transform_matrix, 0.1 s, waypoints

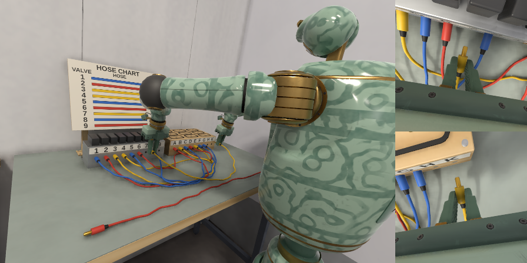R 596 -219 66, 27 -1 -96, 0 -100 1, 15. L 597 234 68, 16 0 -99, 0 -100 0, 15. Base. Camera -128 654 378, 71 -67 -23, -65 -74 15
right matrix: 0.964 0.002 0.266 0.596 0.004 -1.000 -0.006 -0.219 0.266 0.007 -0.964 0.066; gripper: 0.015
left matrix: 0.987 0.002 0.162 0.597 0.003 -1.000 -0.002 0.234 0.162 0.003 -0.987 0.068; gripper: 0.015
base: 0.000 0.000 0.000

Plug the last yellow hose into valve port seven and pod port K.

right matrix: 0.961 0.003 0.276 0.608 0.004 -1.000 -0.006 -0.218 0.275 0.007 -0.961 0.052; gripper: 0.000
left matrix: 0.986 0.010 0.167 0.610 0.010 -1.000 0.000 0.234 0.167 0.002 -0.986 0.050; gripper: 0.000
